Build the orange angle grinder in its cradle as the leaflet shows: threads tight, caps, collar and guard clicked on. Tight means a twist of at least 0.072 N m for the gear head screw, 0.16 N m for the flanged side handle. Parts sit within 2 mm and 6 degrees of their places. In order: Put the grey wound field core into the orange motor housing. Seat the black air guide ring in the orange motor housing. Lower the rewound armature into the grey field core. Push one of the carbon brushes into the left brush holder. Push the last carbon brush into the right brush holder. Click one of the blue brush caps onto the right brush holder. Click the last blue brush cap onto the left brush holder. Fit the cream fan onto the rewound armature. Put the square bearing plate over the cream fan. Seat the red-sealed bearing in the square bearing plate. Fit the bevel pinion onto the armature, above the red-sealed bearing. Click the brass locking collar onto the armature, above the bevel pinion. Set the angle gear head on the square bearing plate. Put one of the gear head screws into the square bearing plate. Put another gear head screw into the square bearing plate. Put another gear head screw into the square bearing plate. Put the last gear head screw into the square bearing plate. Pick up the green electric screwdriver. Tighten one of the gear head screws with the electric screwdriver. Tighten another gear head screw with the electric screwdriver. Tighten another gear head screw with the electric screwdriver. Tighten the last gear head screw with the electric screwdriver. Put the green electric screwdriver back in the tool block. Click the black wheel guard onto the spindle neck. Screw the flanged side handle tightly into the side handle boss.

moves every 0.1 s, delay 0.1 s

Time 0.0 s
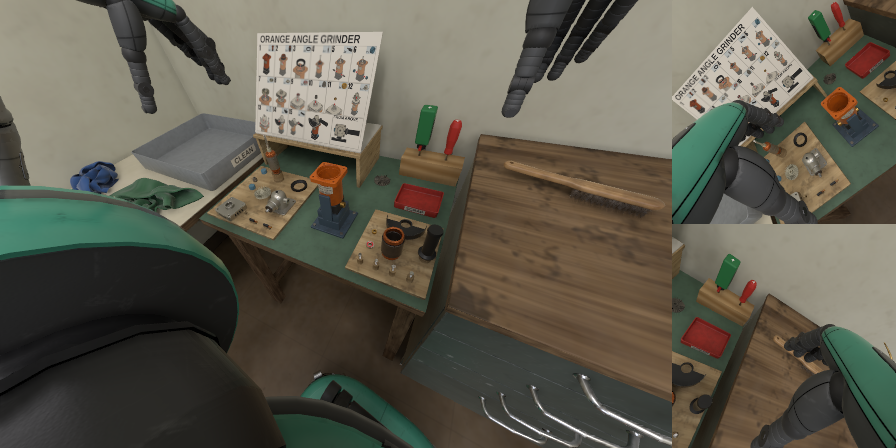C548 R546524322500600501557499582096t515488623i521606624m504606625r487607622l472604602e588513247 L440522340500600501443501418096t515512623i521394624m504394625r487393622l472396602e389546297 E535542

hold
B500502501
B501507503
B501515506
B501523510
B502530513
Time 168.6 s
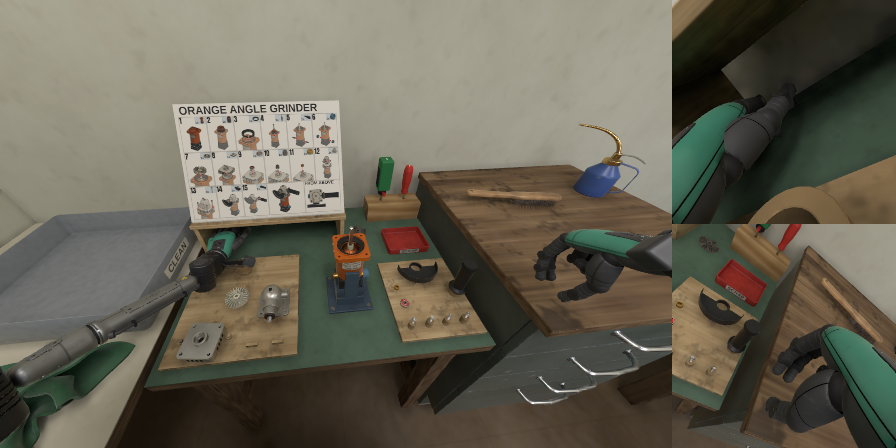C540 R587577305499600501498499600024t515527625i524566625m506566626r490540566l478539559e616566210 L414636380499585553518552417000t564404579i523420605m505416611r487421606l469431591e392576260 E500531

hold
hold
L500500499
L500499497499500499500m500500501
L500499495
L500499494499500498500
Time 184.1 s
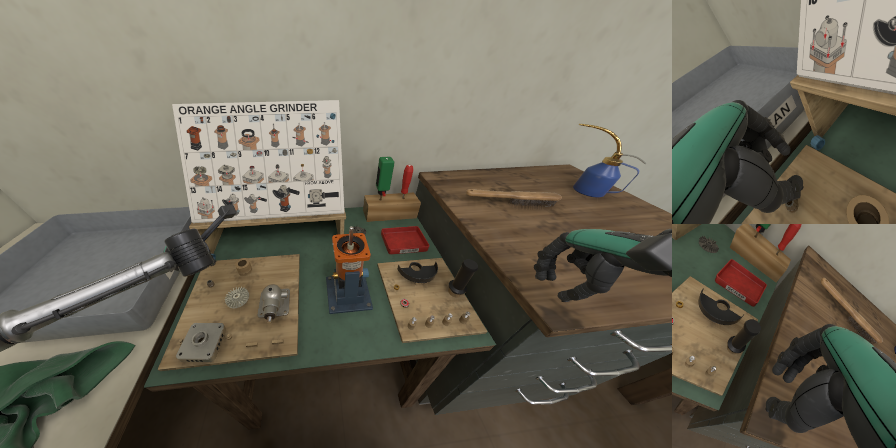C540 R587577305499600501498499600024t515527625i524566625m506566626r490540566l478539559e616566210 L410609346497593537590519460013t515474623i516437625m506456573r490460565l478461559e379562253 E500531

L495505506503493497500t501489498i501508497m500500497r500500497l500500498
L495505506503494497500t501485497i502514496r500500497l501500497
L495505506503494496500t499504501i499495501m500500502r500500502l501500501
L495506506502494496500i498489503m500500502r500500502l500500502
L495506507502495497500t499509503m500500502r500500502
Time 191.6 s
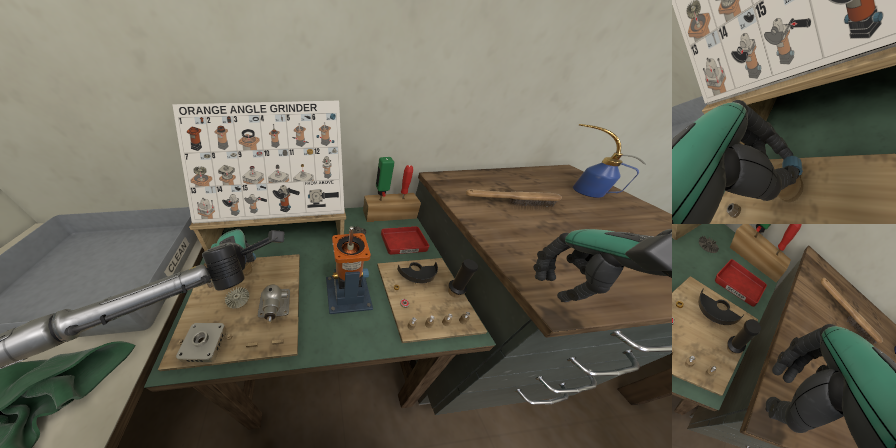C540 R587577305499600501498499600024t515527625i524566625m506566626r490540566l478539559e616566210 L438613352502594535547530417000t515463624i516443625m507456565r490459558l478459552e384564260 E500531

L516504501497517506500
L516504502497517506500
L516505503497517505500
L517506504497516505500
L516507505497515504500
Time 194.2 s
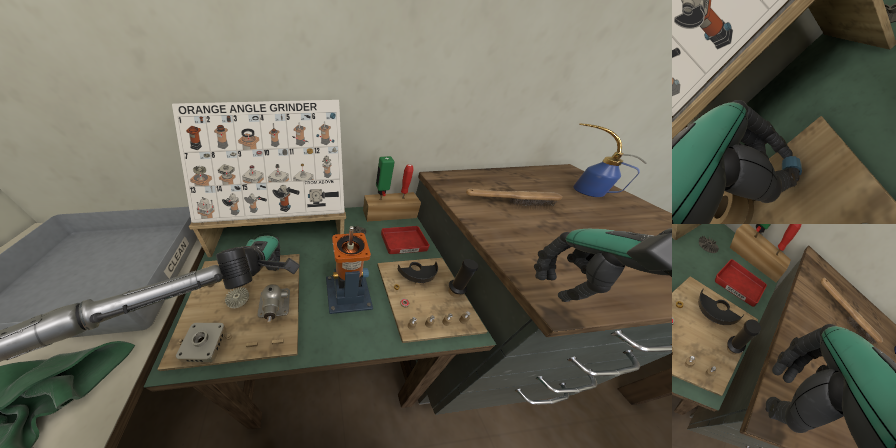C540 R587577305499600501498499600024t515527625i524566625m506566626r490540566l478539559e616566210 L452624355501597525497525403003t515466624i516440625m507456565r490459558l478459552e387564264 E500531

Lt500514500i499487500m500502504r500501504l500500503
Lt500517500i499483500m500502504l500501503
Lm500501504
Lt500510500m500499505r500500502l501502503
L500502499t500509500l501501504
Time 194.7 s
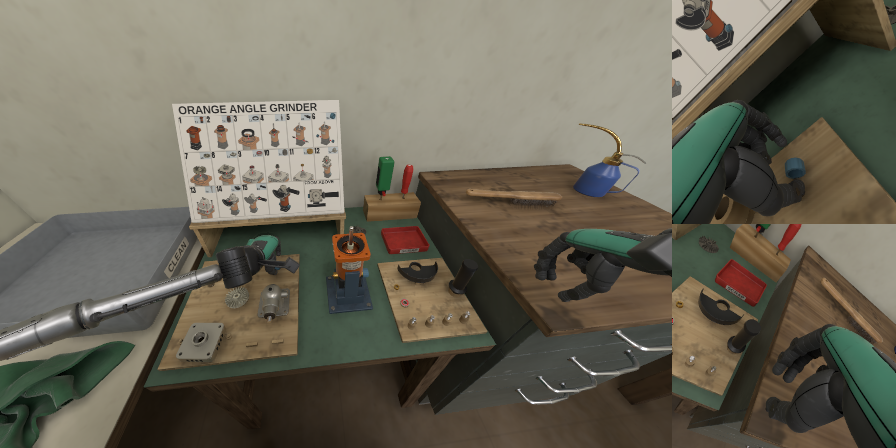C540 R587577305499600501498499600024t515527625i524566625m506566626r490540566l478539559e616566210 L452623355501597526497526403027t515482624i515421625m507458572r490460562l478460556e387564265 E500531

L500502499499500500500t500508500r500500502
L500502498496500500500t500508500r500500502
L500502497494500500500t500508501r500500502
L500501497494500500500r500500502
L500501497495500500500
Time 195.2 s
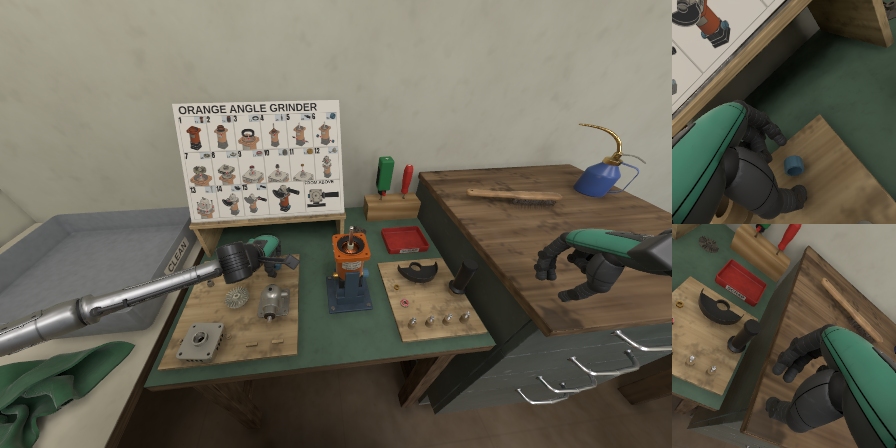C540 R587577305499600501498499600024t515527625i524566625m506566626r490540566l478539559e616566210 L452623354502598520497520402033t515487624i515421625m507457574r490460565l479461559e388564265 E500531

L500500497495500501500
L500500497494500501500
L500499498494500500500t499500500
L500498498494500500500t500496500
L500498498495501500500t500495500
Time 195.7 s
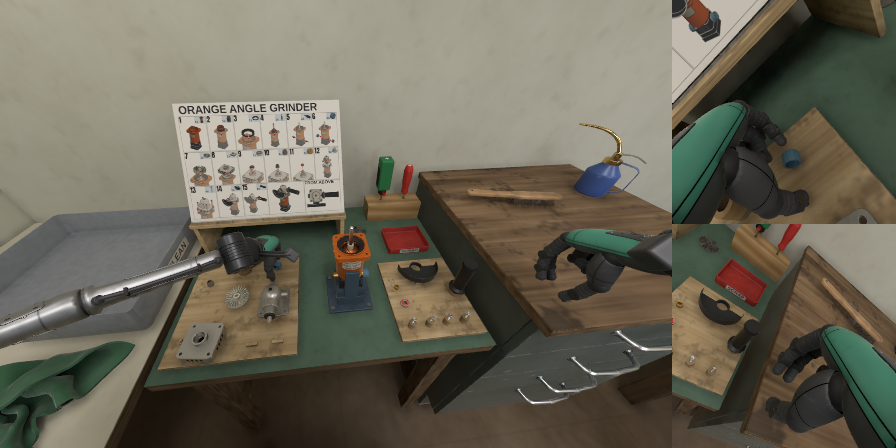C540 R587577305499600501498499600024t515527625i524566625m506566626r490540566l478539559e616566210 L452623352501600510497510400036t515490625i515421625m507457574r490460566l479461559e388562267 E500531

L500498498495501500500
L499498498494500500500
L500498498
L500499499498500500500
hold
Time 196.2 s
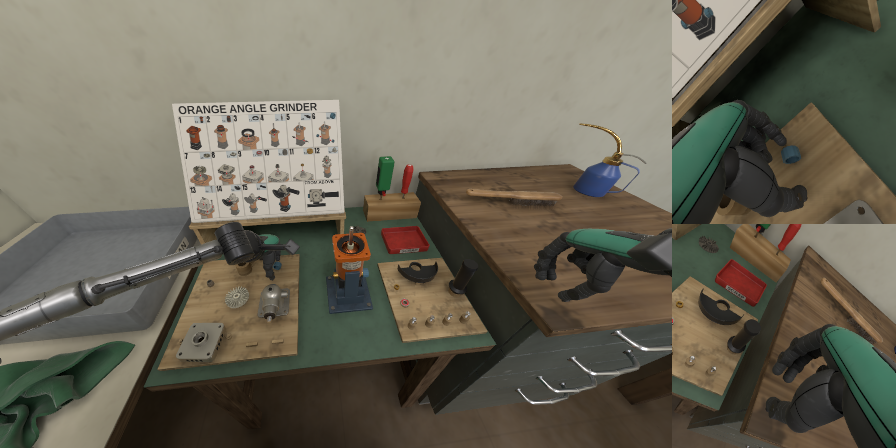C540 R587577305499600501498499600024t515527625i524566625m506566626r490540566l478539559e616566210 L452623351501600501497501400032t515486625i515421625m507457574r490460566l479461559e389561268 E500531

hold
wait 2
L502500498t500501500
L503499497t500496500i500505500m500500499r500500499
L502498497t500499500i500502500m500500501r501500500
L501497497t500498500i500502500m500500501
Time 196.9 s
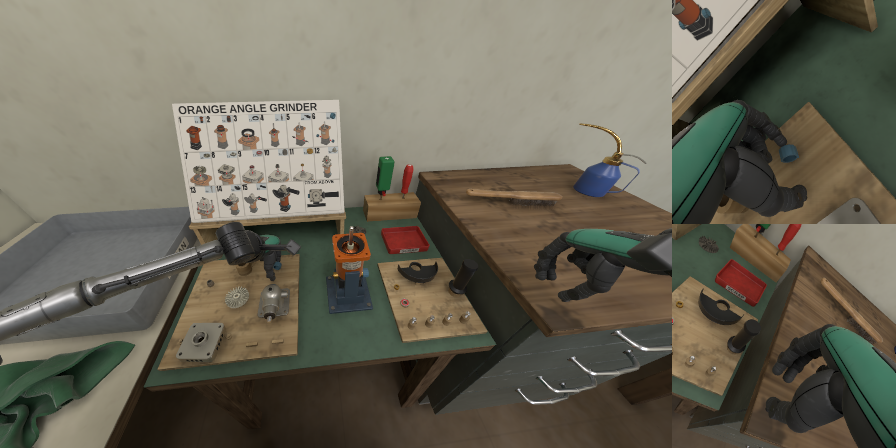C540 R587577305499600501498499600024t515527625i524566625m506566626r490540566l478539559e616566210 L453623350501600501497501400030t515485625i515423625m507457573r490460565l479461559e389561268 E500531

L500496497t500493499i500506499m500500499r500500499l500500499
L499496497t500495500i500504500m500499500r499500500l500500501
L499496497t500498500i500502500l500500501
L500497497t500496500i501505500m500500498r500500499l500500499
L500497497t500501500i500499500m500500501r500500501l501500500
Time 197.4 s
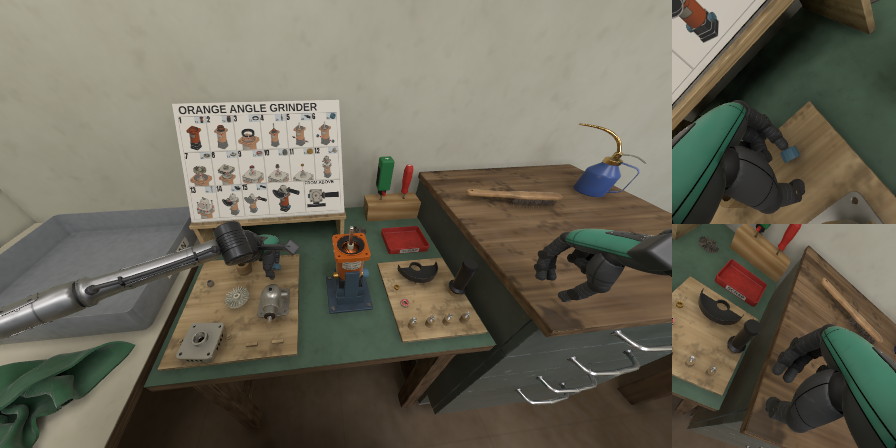C540 R587577305499600501498499600024t515527625i524566625m506566626r490540566l478539559e616566210 L453621349501600501497501400023t515480624i515427625m507456574r490460566l478461560e388560268 E500531

L499498497t500495499i500503499m499500500r500500499l501500499
L499498497t500498500i500501500m500500502r500500501l500500501
L499498497m500500501
L500499497t500495499i500505499m500500498r500500498l500500498
L500499497t500497500i500502500m499500500r500500501l501500500
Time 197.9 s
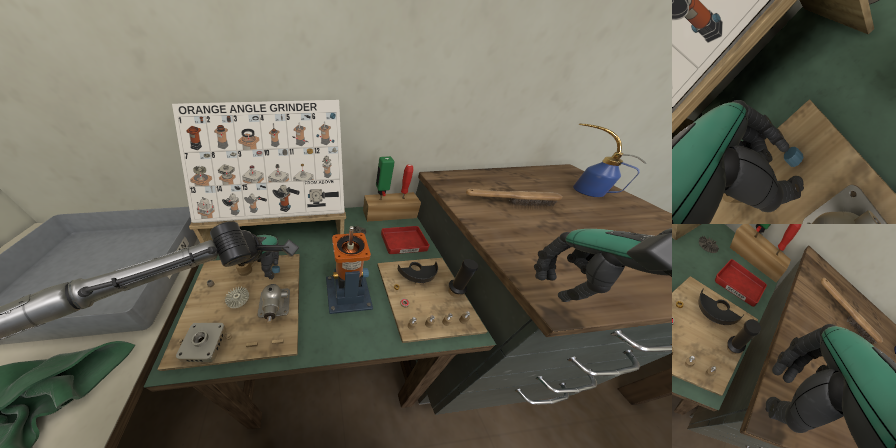C540 R587577305499600501498499600024t515527625i524566625m506566626r490540566l478539559e616566210 L452620347501600501497501400018t515476624i516430625m506456574r490460566l478461560e387560267 E500531

L500499498t500497501i500502501m500500501r500500501
L499497499t500499501i500501501l500500501
L500492503t500499500i500501500
L500485507t500492498i500507498m500500497r500500498l500500498
L500484508t499500500i499501500m499500500r500499500l501500500
